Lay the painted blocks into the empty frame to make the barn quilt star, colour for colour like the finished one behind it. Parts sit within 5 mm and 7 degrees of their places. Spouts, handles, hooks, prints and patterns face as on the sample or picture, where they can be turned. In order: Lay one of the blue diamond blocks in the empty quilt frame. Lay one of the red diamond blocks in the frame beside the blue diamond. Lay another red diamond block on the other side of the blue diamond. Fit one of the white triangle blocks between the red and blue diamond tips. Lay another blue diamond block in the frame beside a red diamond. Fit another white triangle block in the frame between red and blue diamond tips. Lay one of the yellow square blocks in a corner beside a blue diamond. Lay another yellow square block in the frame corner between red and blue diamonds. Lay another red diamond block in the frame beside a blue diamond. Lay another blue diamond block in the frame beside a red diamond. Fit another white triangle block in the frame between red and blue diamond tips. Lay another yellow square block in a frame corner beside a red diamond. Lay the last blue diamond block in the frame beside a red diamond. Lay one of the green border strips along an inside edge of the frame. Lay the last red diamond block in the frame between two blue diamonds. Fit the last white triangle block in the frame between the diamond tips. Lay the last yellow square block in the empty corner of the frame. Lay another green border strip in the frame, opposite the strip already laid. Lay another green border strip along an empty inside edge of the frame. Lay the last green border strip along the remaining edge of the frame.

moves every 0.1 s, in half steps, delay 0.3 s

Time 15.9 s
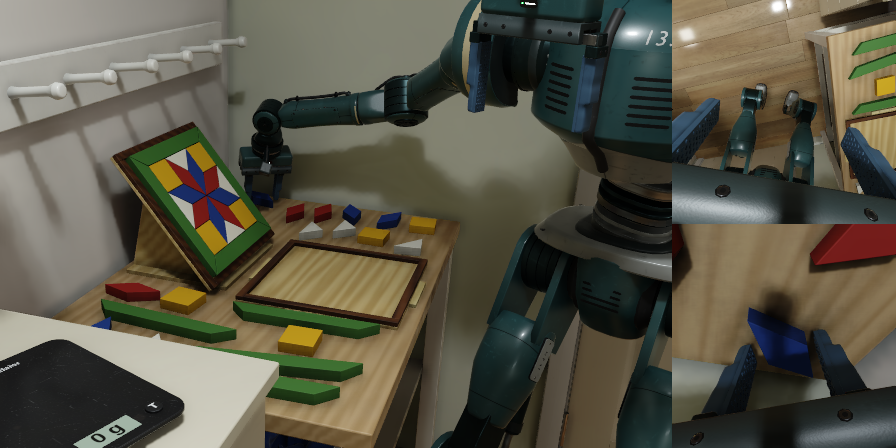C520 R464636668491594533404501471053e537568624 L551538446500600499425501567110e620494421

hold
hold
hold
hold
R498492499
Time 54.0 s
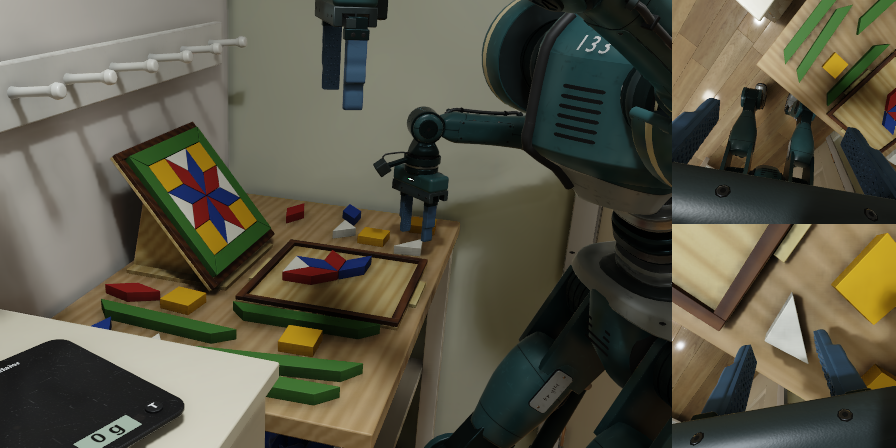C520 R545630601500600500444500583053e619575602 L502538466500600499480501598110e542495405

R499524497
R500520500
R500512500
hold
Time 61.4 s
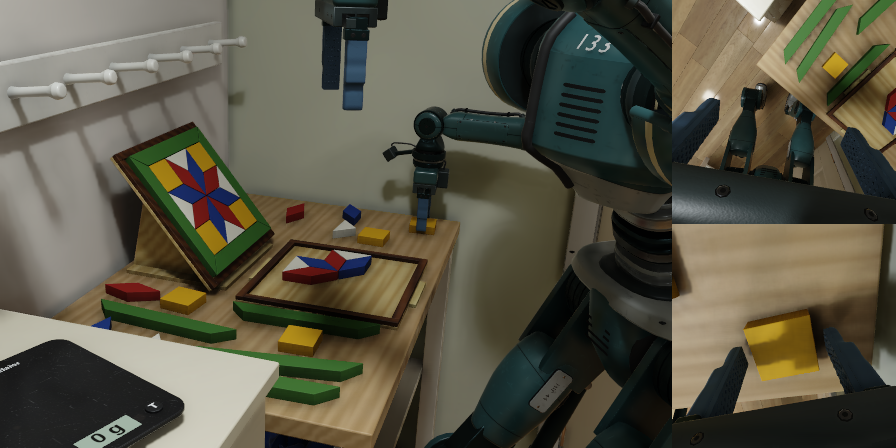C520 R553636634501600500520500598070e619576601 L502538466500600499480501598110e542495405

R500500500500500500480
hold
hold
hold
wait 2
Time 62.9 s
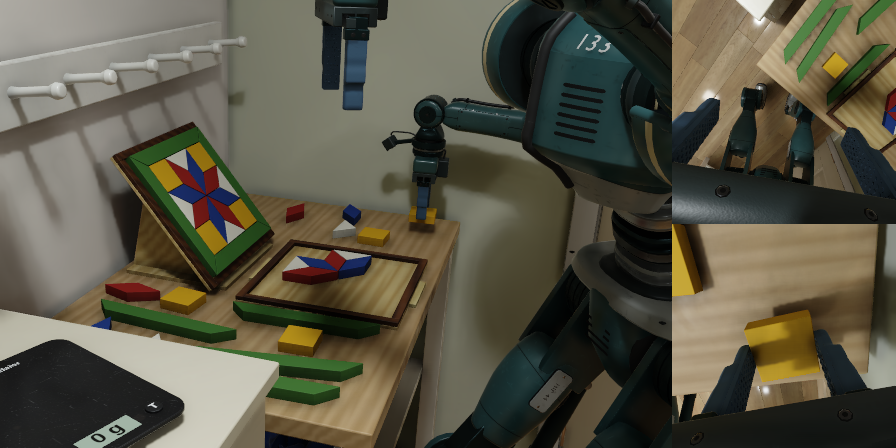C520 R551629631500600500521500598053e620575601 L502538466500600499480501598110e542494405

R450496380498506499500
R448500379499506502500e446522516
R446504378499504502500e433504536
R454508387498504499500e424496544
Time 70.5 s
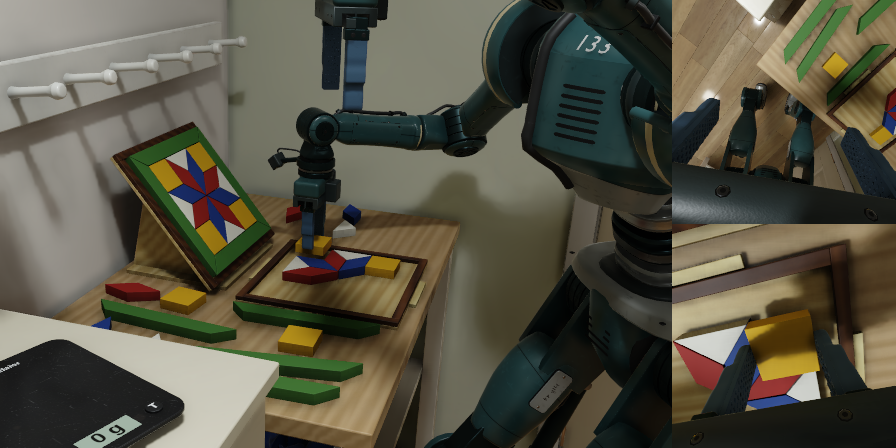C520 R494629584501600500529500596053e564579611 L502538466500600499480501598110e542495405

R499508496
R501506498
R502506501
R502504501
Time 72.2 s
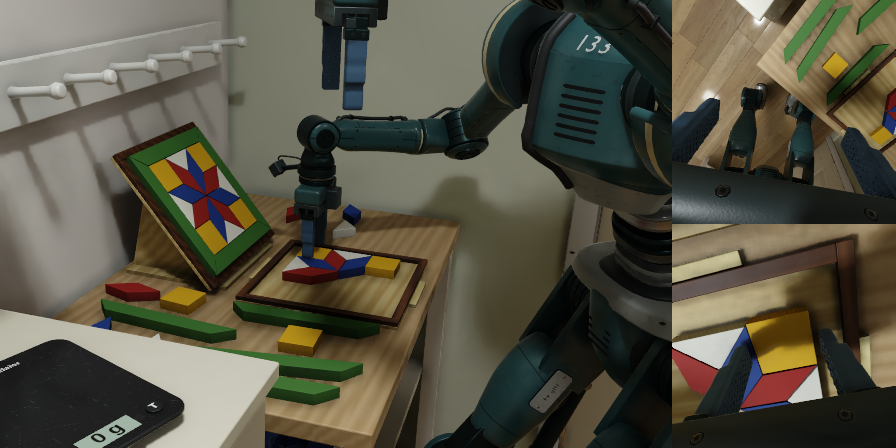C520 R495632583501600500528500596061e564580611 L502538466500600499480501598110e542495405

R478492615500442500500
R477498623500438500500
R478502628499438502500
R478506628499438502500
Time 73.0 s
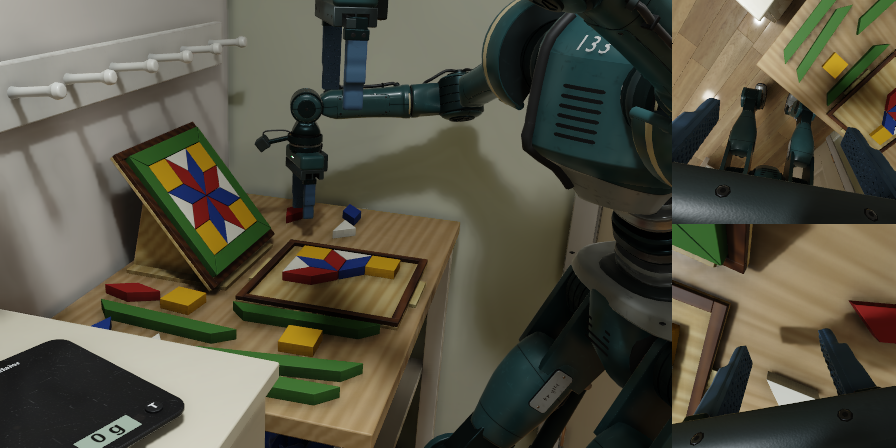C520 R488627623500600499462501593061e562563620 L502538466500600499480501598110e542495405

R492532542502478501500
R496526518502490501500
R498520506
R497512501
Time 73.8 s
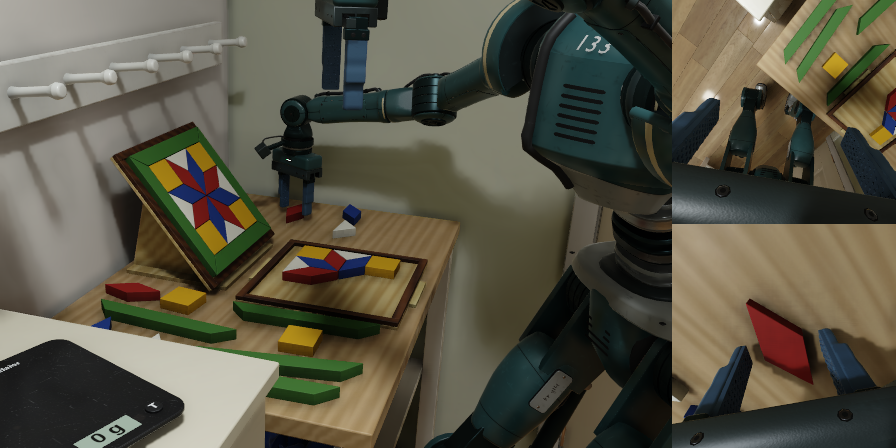C520 R484636647500600499428501570061e550565615 L502538466500600499480501598110e542495405

hold
hold
hold
hold
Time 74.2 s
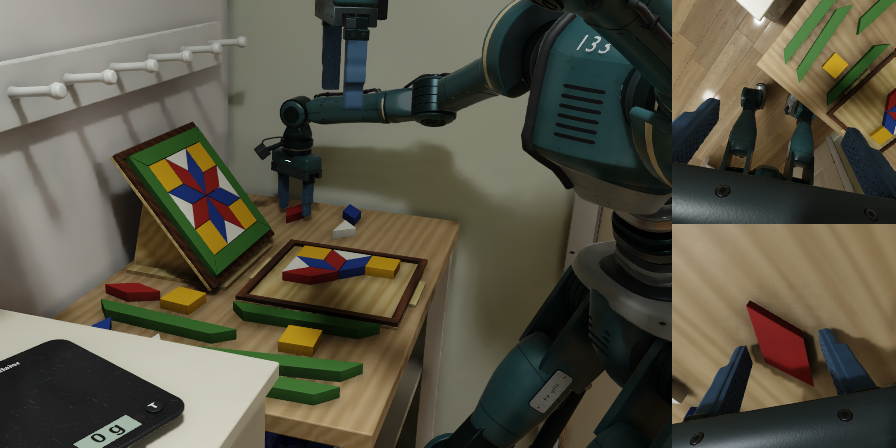C520 R483636647501600499428501570061e549565615 L502538466500600499480501598110e542495405

hold
R500494500
R500480500
R502468494
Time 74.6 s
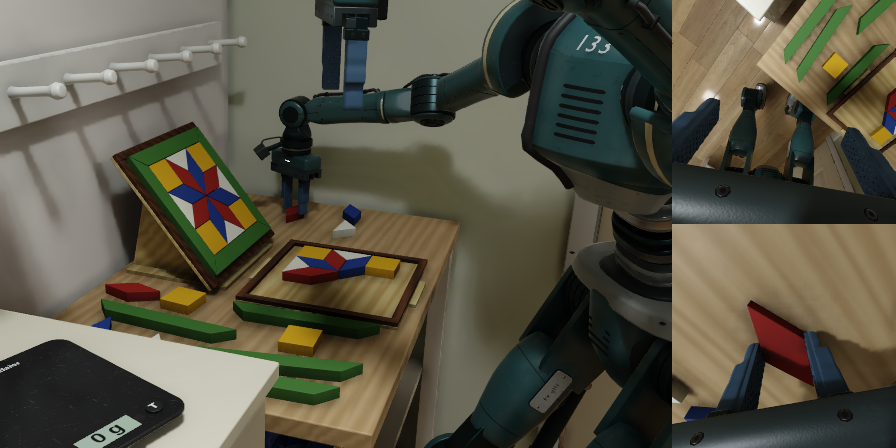C520 R483636647501600499428501570037e549565615 L502538466500600499480501598110e542495405

R501464484500504500500
R503466459499514502500
R506474426499526502500
R512482396498534499500
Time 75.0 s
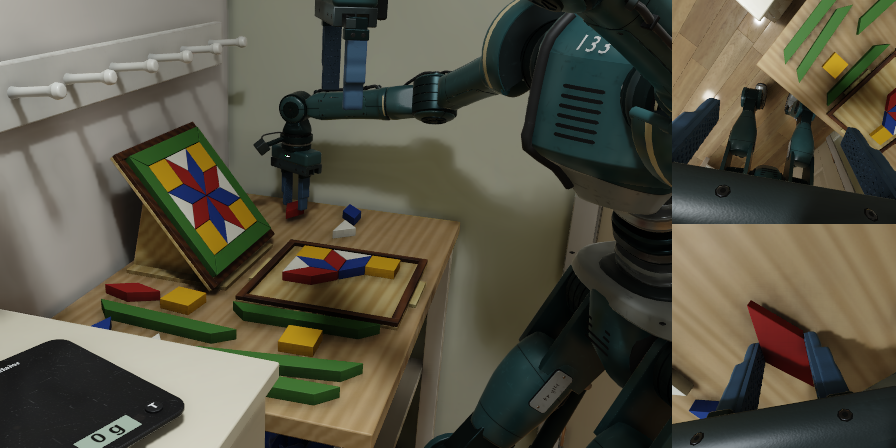C520 R484632646501600500428501570037e551564616 L502538466500600499480501598110e542495405

R518488379498540499500
R526490372498544499500
R535492372498544499500
R540496374498544499500e530528493
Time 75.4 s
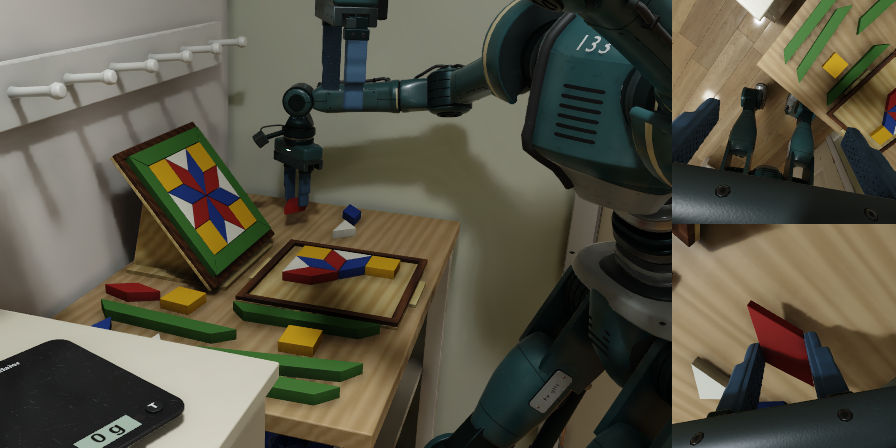C520 R485627633500600500441500581037e558562620 L502538466500600499480501598110e542495405

R545498378498546499500
R553500381497546501500
R560502385500544500500
R567504388500544500500
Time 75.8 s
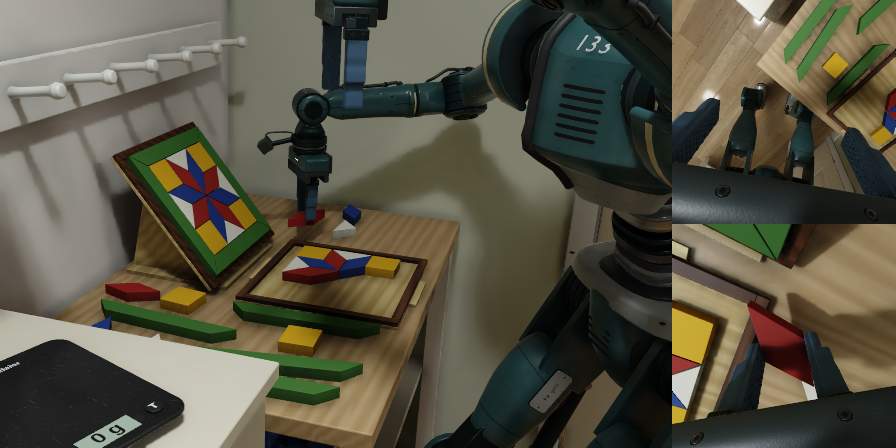C520 R491625606500600500468500595037e565564620 L502538466500600499480501598110e542495405

R570506393500546500500
R571510403498542499500
R565512419498536499500
R549510443498526499500
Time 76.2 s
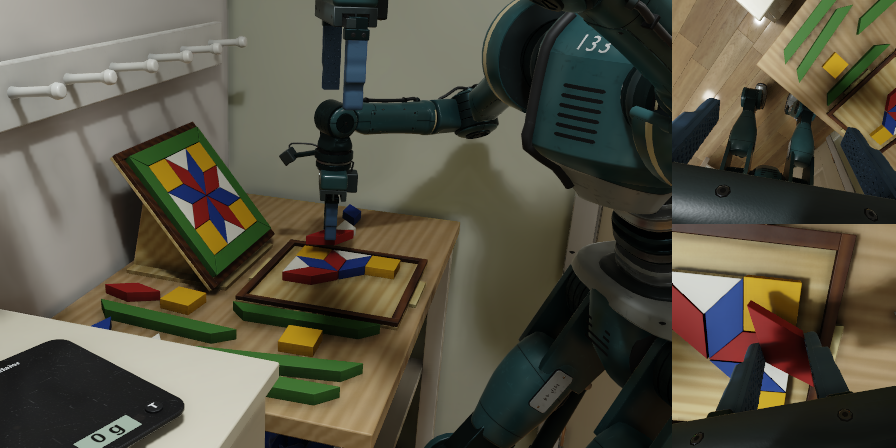C520 R503625582499600501500499600037e570572617 L502538466500600499480501598110e542495405

R530510468500516500500
R513508486500508500500
R504504495
hold
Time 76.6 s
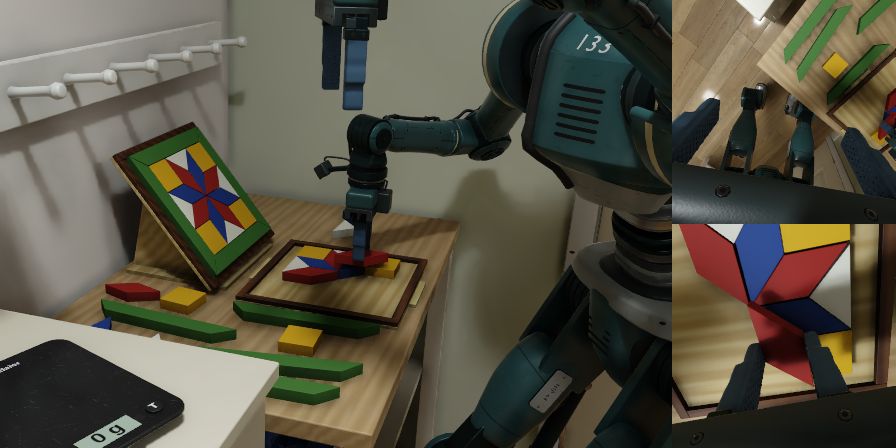C520 R517627565499600501526499597037e575581611 L502538466500600499480501598110e542495405

hold
R500504500
R500508500
R500514500
R500516500
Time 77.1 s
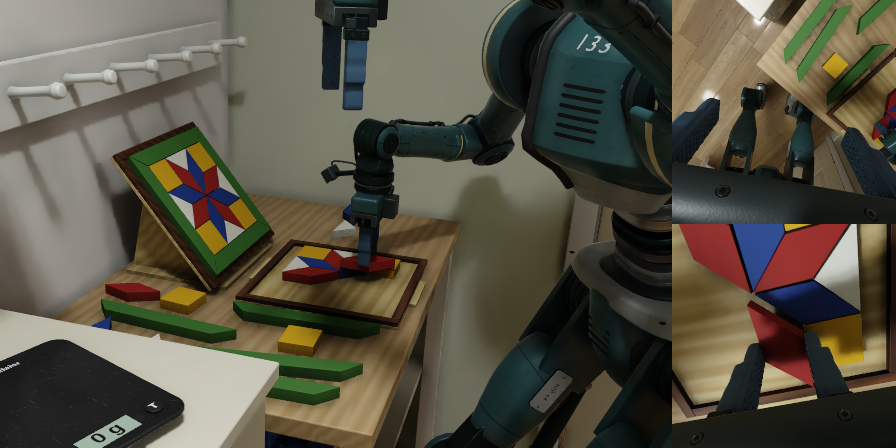C520 R518628563499600501529499596037e576582610 L502538466500600499480501598110e542495405

R499516502
R499512504498500499500
R499508502
R499506502
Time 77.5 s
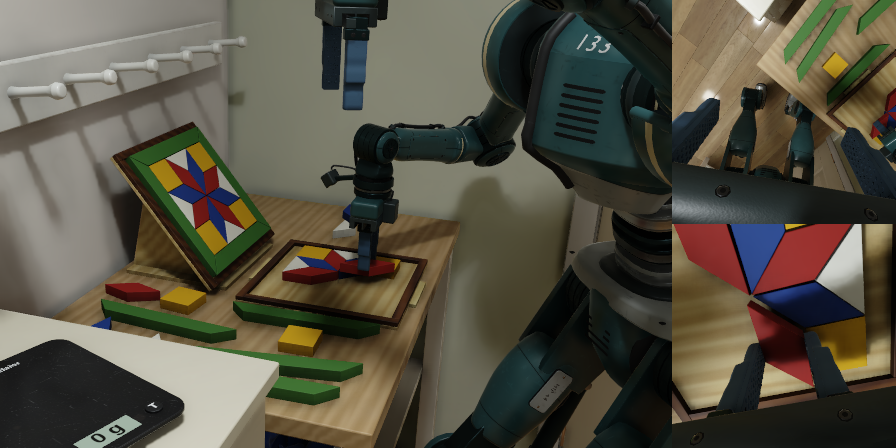C520 R519631563499600501529499596037e577583610 L502538466500600499480501598110e542495405

R500504500
R500502500
hold
hold
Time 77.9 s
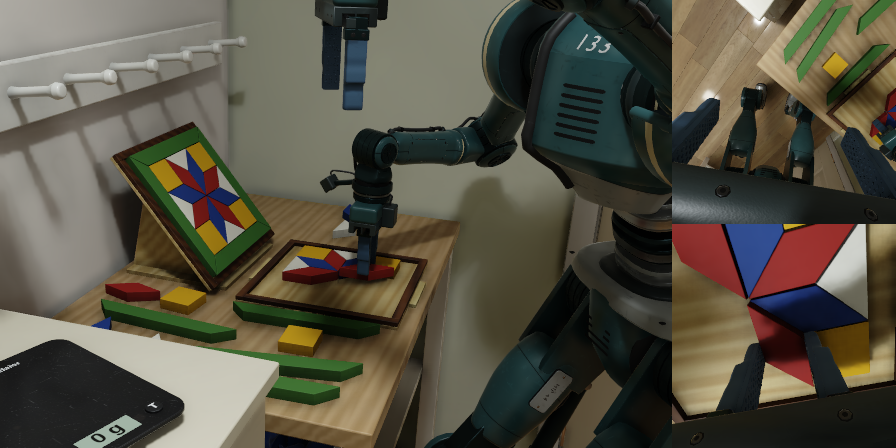C520 R518633563499600500529500596037e577583610 L502538466500600499479501598110e542495405

R500500500500500500516
hold
hold
hold
R500496500
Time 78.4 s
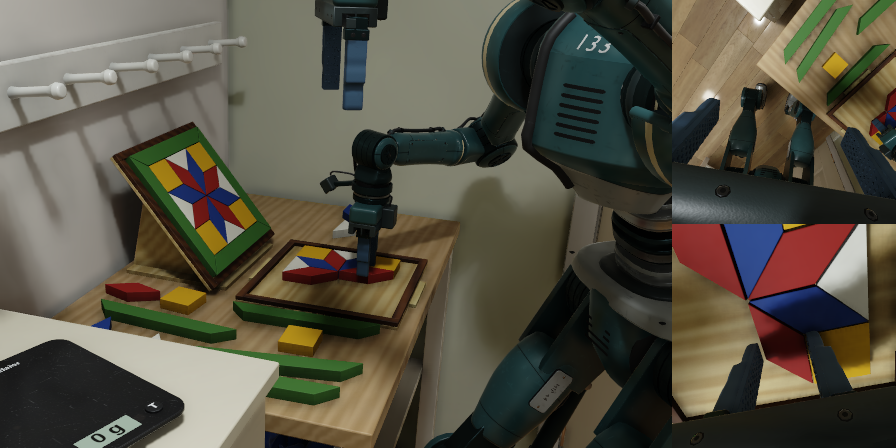C520 R518633563499600500529500596045e577583610 L502538466500600499479501598110e542495405

R500492500
R501484504500502500500
R500478513500506500500
R499476535500520500500
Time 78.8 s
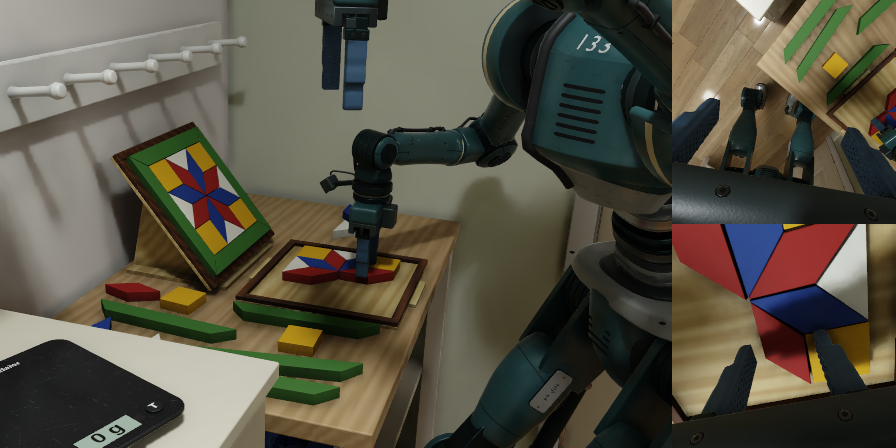C520 R518633563499600500529500596053e577583610 L502538466500600499480501598110e542495405

R497480566500536500500e533488509
R496486594501550498500e547490505
R495492608501560498500
R495496616502564501500
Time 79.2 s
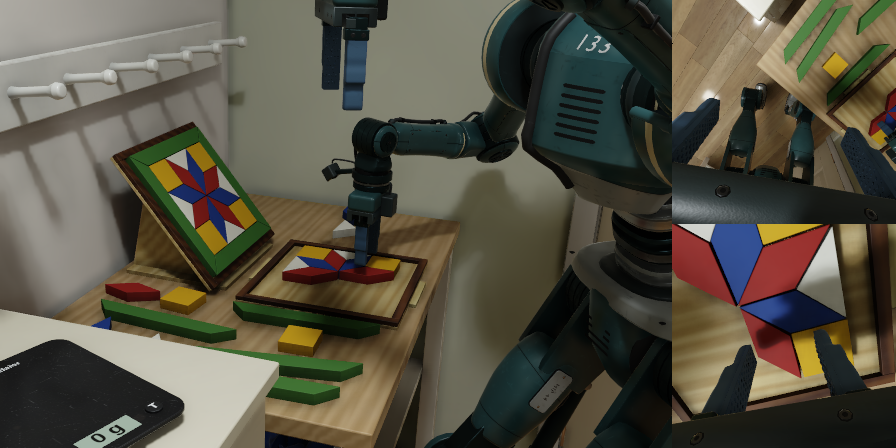C520 R518628568499600500539500592053e579581611 L502538466500600499480501598110e542495405

R494500618502564501500
R494500618500564500500
R494504618501564498500
R494506618503564499500
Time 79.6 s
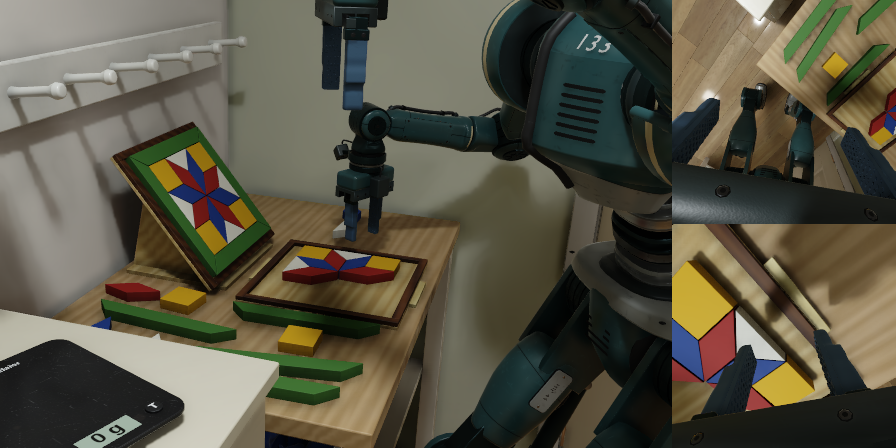C520 R517626591500600500574500568053e588580612 L502538466500600499480501598110e542495405

R494508618502564501500
R494510618502564501500
R492512618502564501500e472496509
R493514609502560501500e466492512
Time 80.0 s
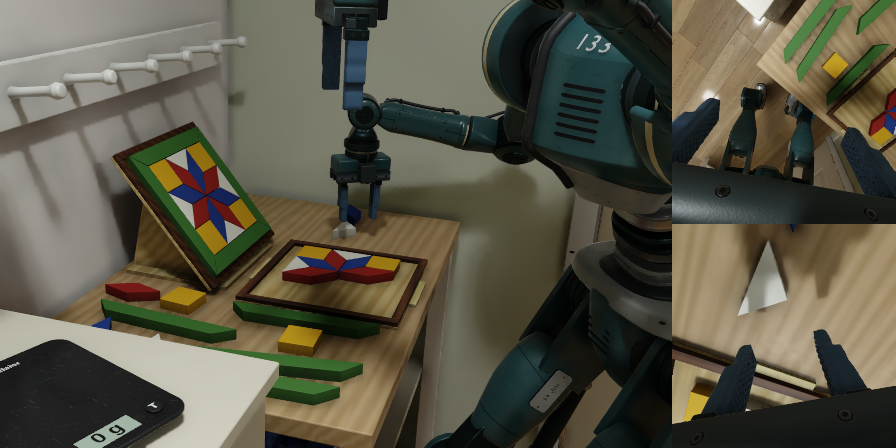C520 R516627616501600500596499528053e590581610 L502538466500600499480501598110e542495405

R493520595500552500500
R495526570502538501500
R497530541502522501500
R496526520503510499500
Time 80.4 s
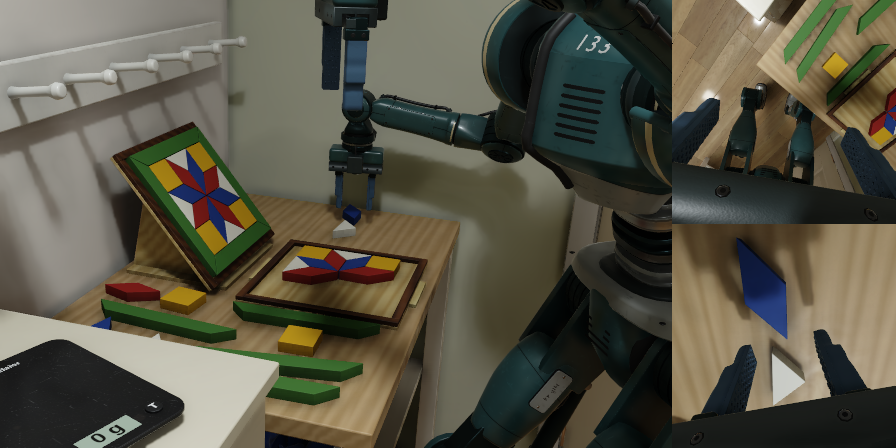C520 R515630639501600500599499483053e585581611 L502538466500600499480501598110e542495405

R497520508
R497512501
hold
hold
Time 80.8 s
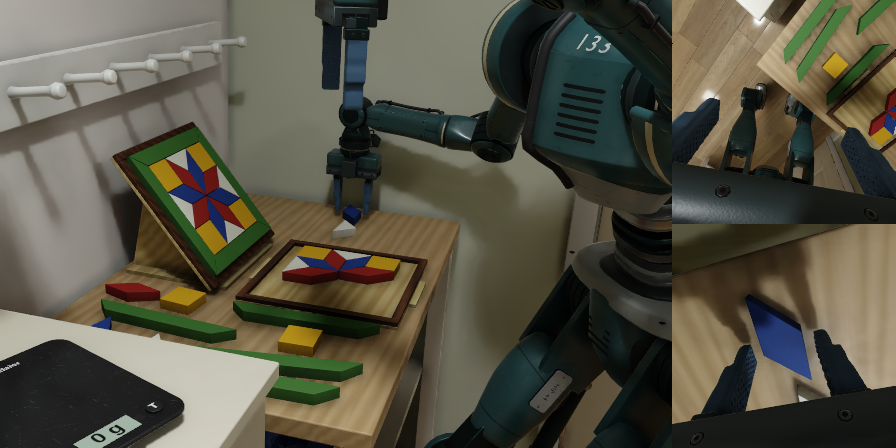C520 R515635647501600500595499469053e580581612 L502538466500600499479501598110e542495405

hold
R500500500500500500481
hold
hold
hold
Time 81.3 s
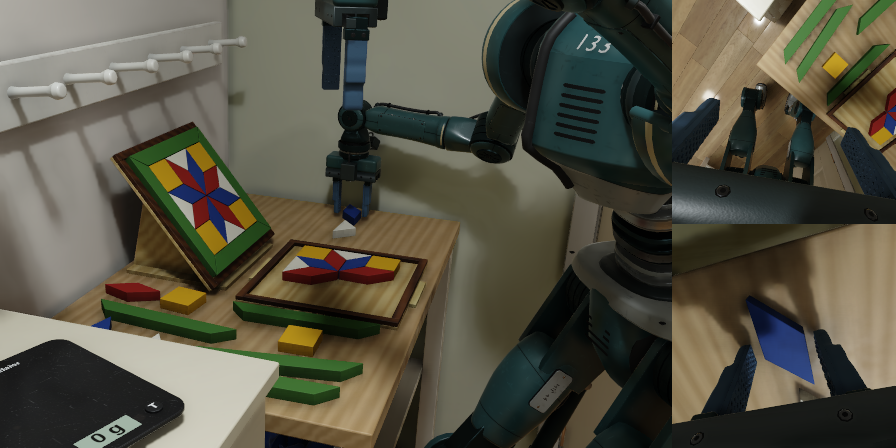C520 R515637647501600500595499469053e580581611 L502538466500600499480501598110e542495405

hold
hold
R500492500
R500478500
R500468494500498500500
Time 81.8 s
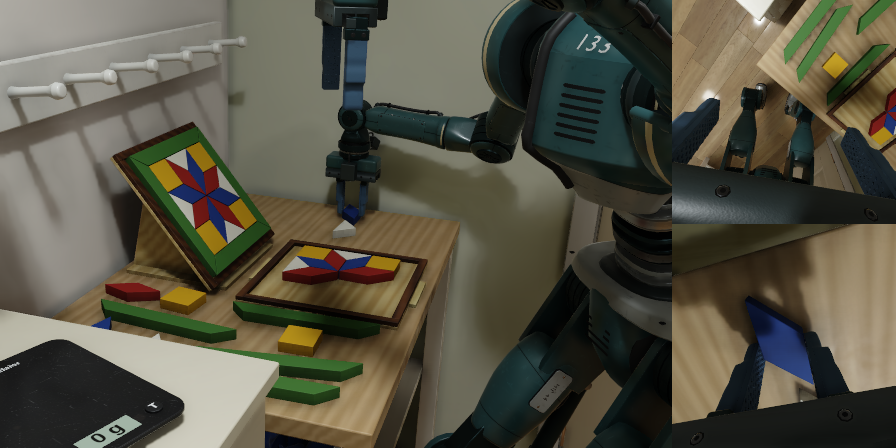C520 R515637647501600500595499469037e580581611 L502538466500600499480501598110e542495405

R501464485500496500500
R501468460500490500500
R502476425500482500500
R502484393500474500500e530514485
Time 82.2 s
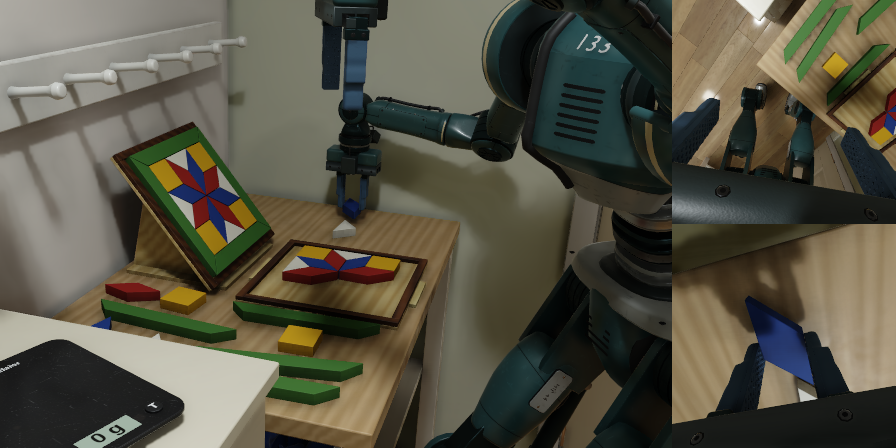C520 R515632646501600500595499470037e580580612 L502538466500600499480501598110e542495405

R502488376498470499500e530512487
R502490368498468499500e525496500
R503494366498468499500e517490506
R503496366498466499500e505478516
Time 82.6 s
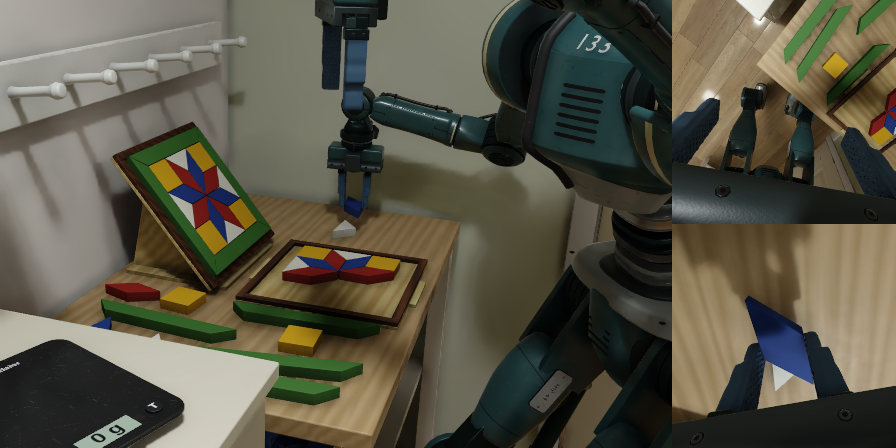C520 R515627629501600501599499484037e585582610 L502538466500600499479501598110e542495405

R503498366498466499500e489484515
R503500366498468499500e475498506
R501502365498468499500e458500505
R501504365498468499500e442494510
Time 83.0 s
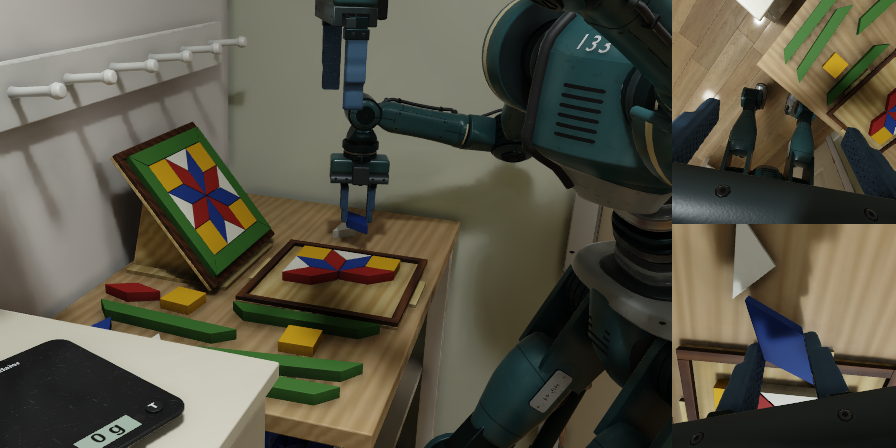C520 R515625602501600502600499508037e589580611 L502538466500600499480501598110e542495405

R502506368498468499500
R500508380497470501500
R500512394497474501500e438528471
R500512420498480499500e448514480
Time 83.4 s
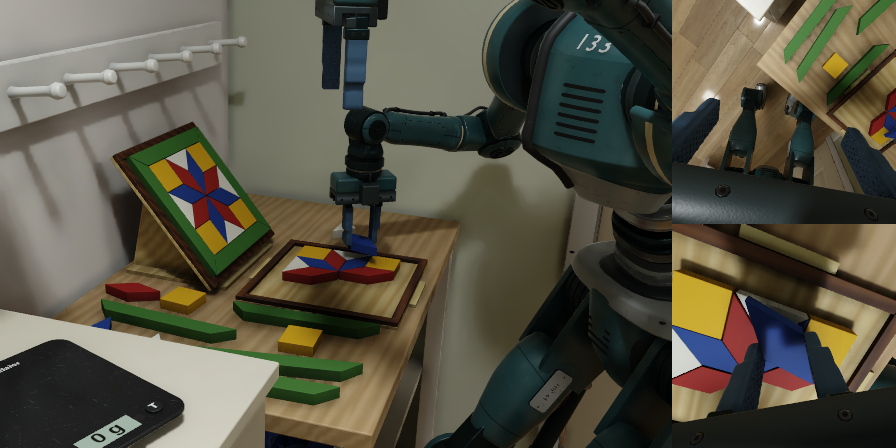C520 R516626574501600502595499530037e580579613 L502538466500600499479501598110e542494405

R501510454500488500500e468506489
R501508479
R500504494500498500500
hold
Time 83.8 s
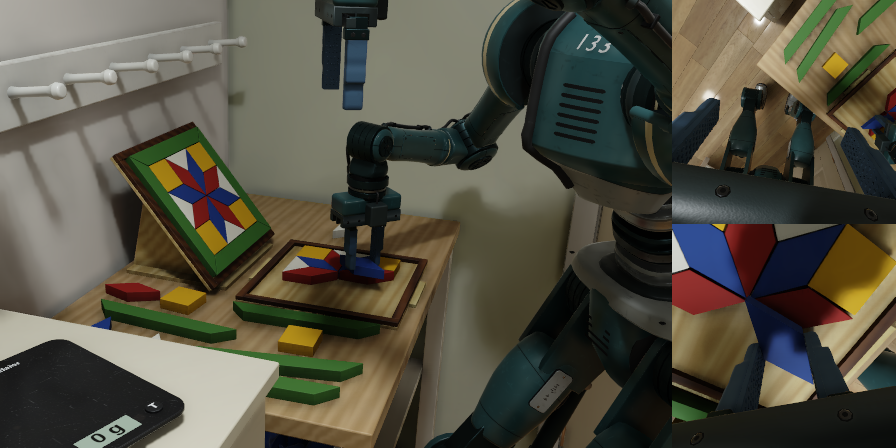C520 R516628554500600501589499546037e568584608 L502538466500600499480501598110e542494405

hold
hold
R500504500
R498508499
R498514499
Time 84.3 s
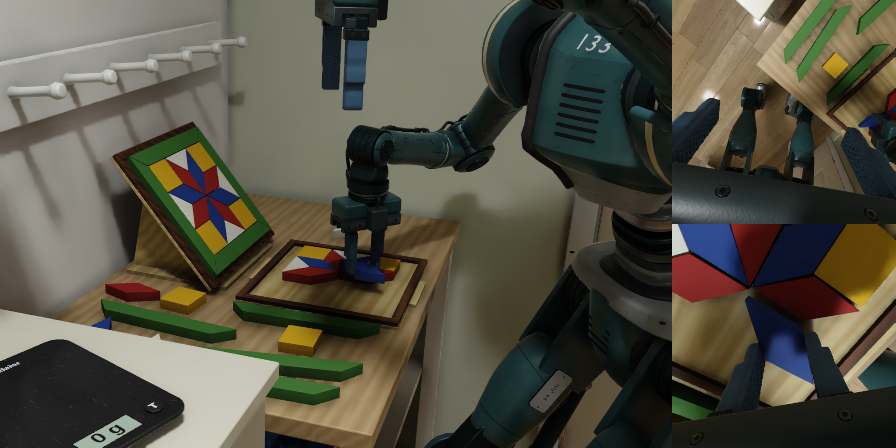C520 R516629553500600501588499548037e566585607 L502538466500600499480501598110e542495405

R500518500
R501522503
R501520504
R501516503
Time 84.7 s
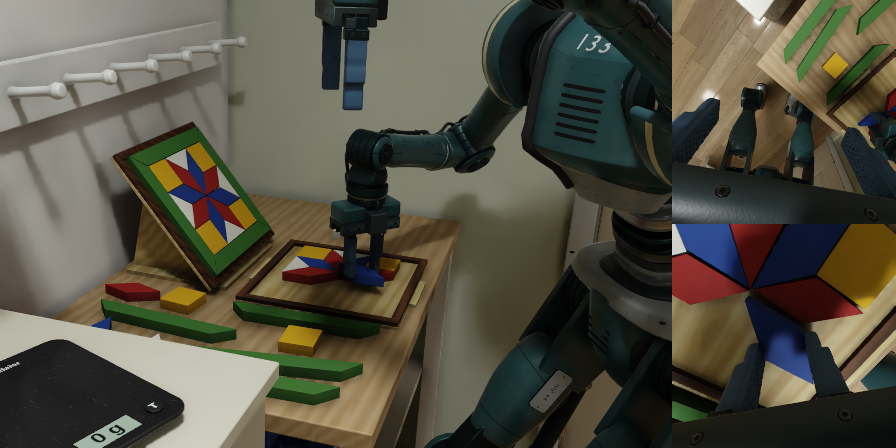C520 R516631553500600502588499548037e566585607 L502538466500600499479501598110e542495405

R500510500
R500504500
hold
hold
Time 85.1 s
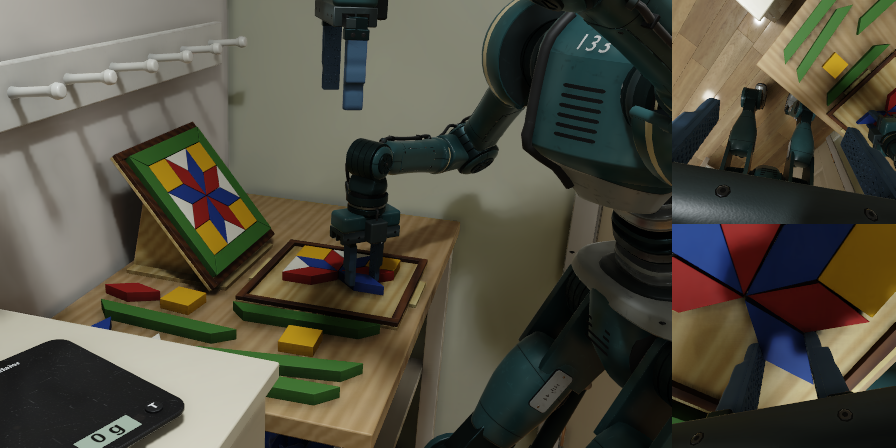C520 R516634553500600501588499548037e568585607 L502538466500600499479501598110e542495405

R500500500500502500516
hold
hold
hold
hold
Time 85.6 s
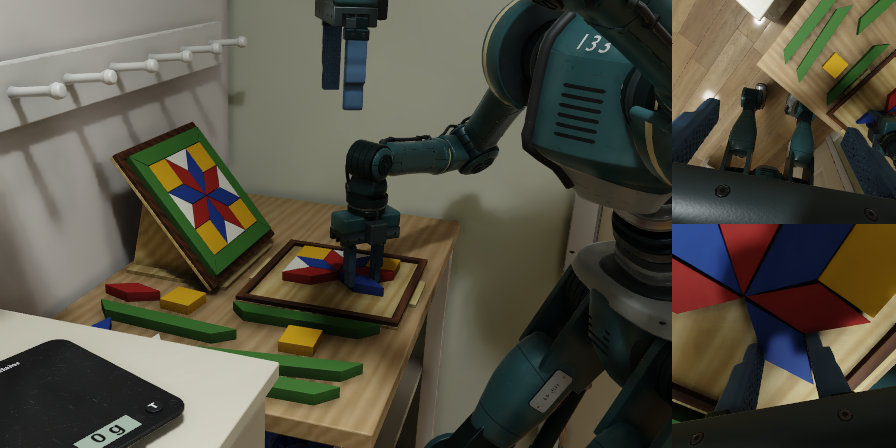C520 R516635553500600501588499547043e568586606 L502538466500600499480501598110e542495405

hold
R500496500
R500492500
R498484506
R499476516500504500500
R498474544500514500500
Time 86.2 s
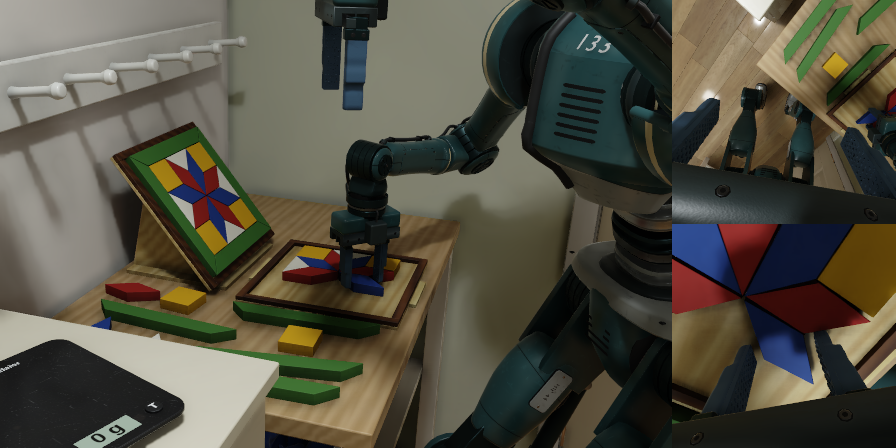C520 R516635553500600501588499547053e568586606 L502538466500600499480501598110e542495405

R497478579500528500500
R495482610500538500500
R493488628500544500500
R490494636500548500500
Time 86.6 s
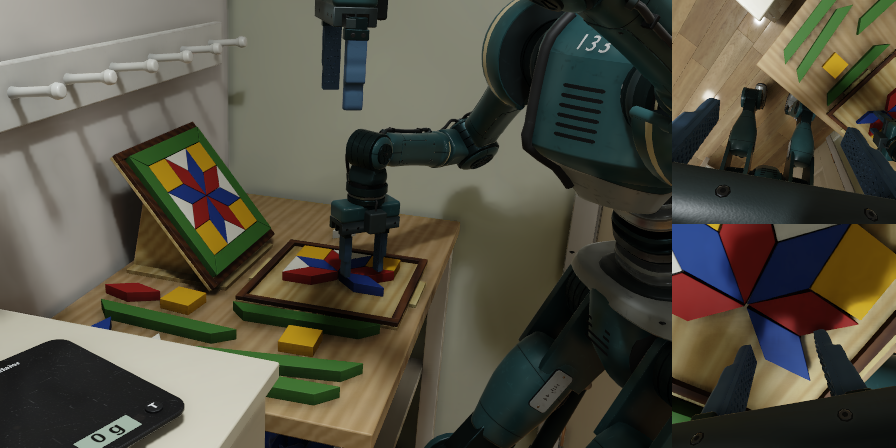C520 R516630557500600501590499543053e569583609 L502538466500600499480501598110e542495405

R489498640500550500500
R491502640500550500500
R491508640502548501500
R492514630502544501500
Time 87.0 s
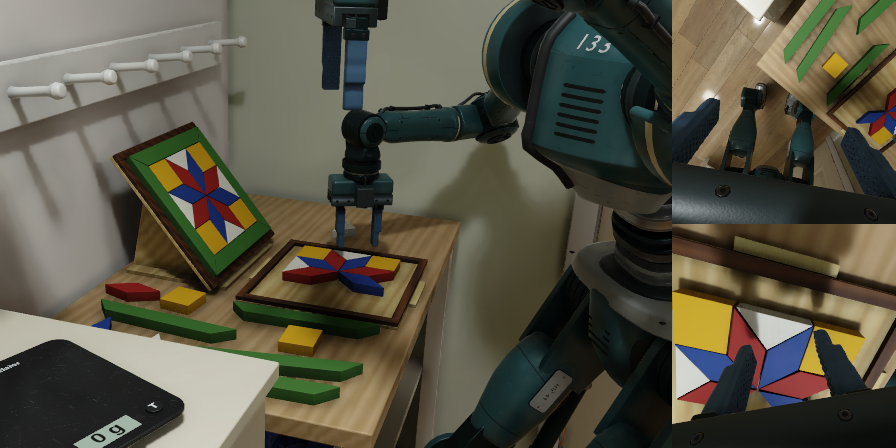C520 R514627583501600501599499514053e580572617 L502538466500600499480501598110e542495405

R492522611502538501500
R495528583502528501500
R496530549502518501500
R497526522
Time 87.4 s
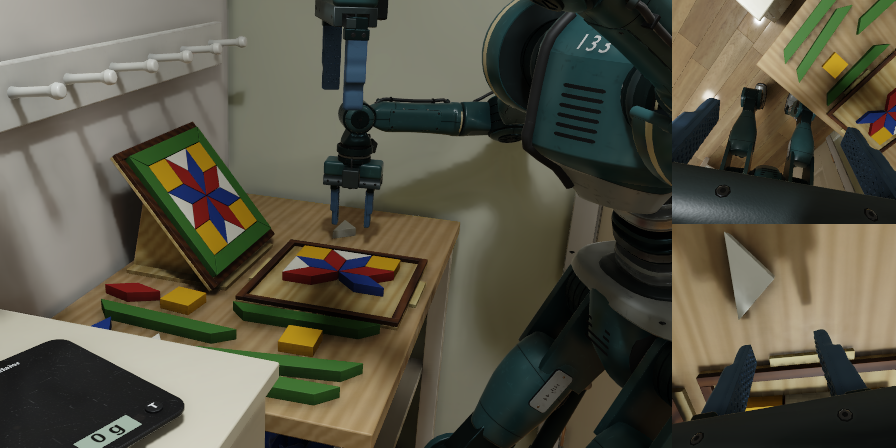C520 R513629611501600500598499479053e587572617 L502538466500600499479501598110e542495405

R500520506501502498500
R500512500
hold
hold
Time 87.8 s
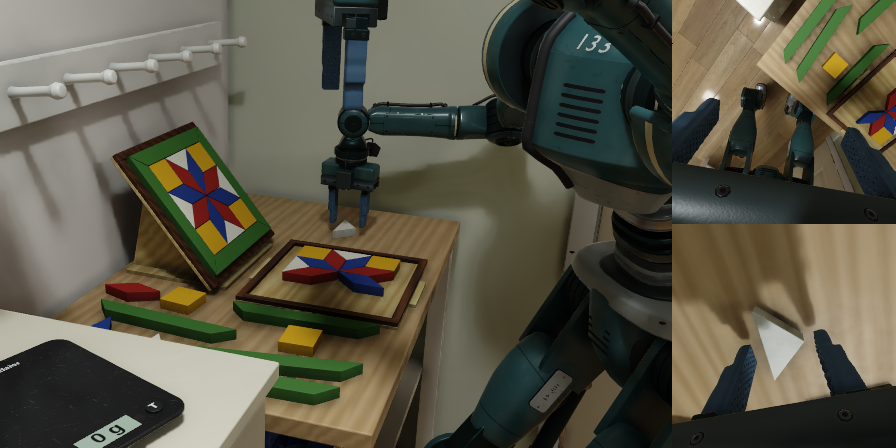C520 R512634624501600500594500465053e586574616 L502538466500600499479501598110e542495405

hold
R500500500500500500480
hold
hold
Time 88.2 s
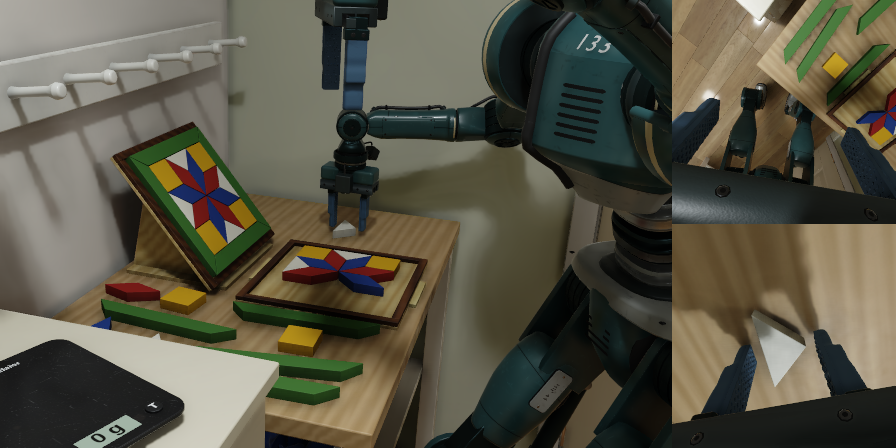C520 R512636624501600501594499465053e586574616 L502538466500600499480501598110e542495405

hold
hold
hold
R500494500
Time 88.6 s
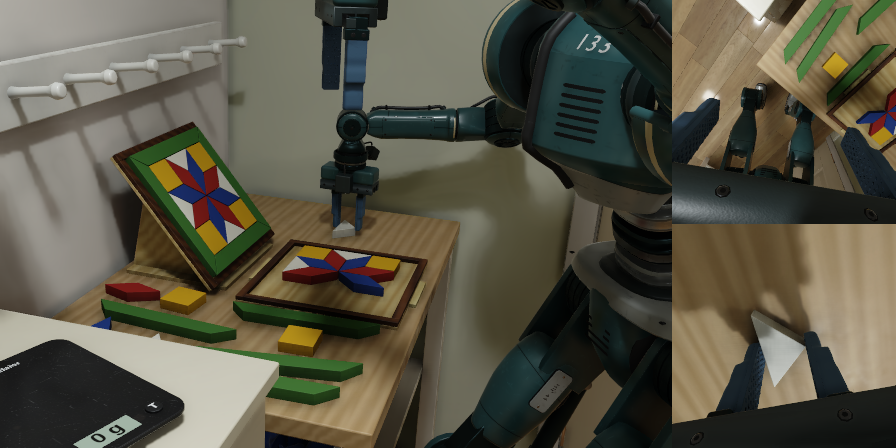C520 R512636624501600501594499465037e586574616 L502538466500600499480501598110e542495405

R500480500
R499468497500498500500e503486509
R498464493500494500500e503484509
R497470484500480500500e499484508
R492478474500464500500e497484509
R492488461500450500500
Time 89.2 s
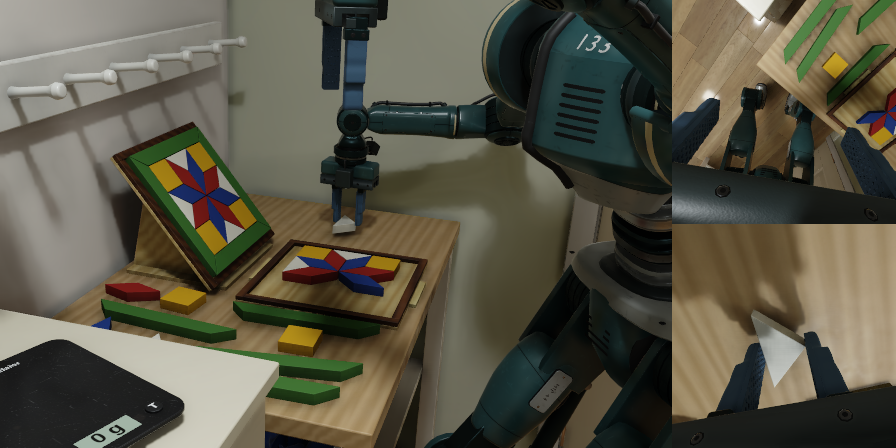C520 R512632624501600501594499465037e586573617 L502538466500600499479501598110e542495405

R490492454500442500500
R491494453500438500500
R493496451498436499500
R494496449498436499500
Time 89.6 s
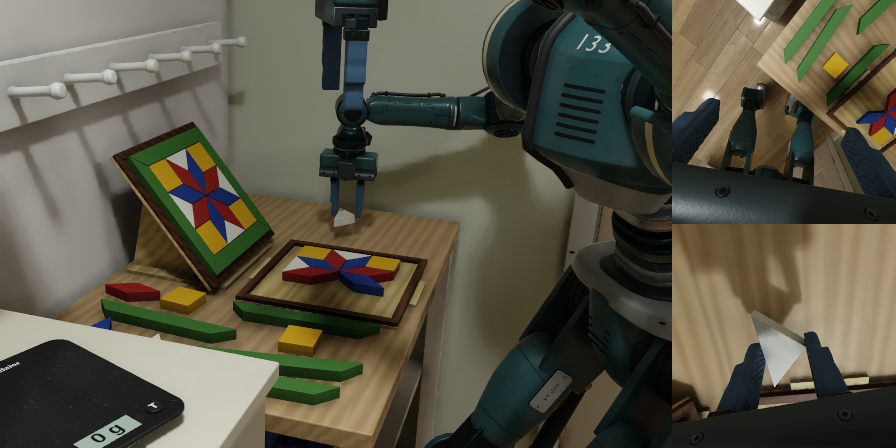C520 R510627618501600501599499488037e585570619 L502538466500600499479501598110e542495405

R496494450500436500500
R496494450499436502500e484474511
R500496449500438500500
R502498450500438500500
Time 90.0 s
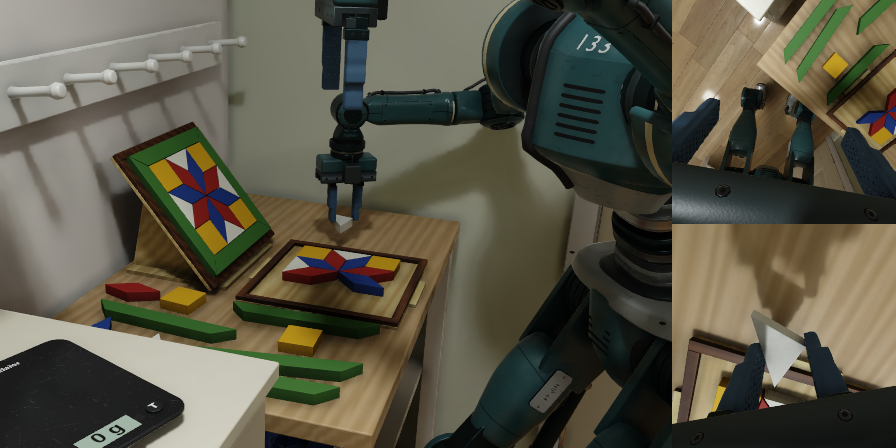C520 R509626608501600501594499534037e582566620 L502538466500600499480501598110e542495405

R502496450498438499500
R504496451498436499500
R506498451500436500500
R508500450500436500500
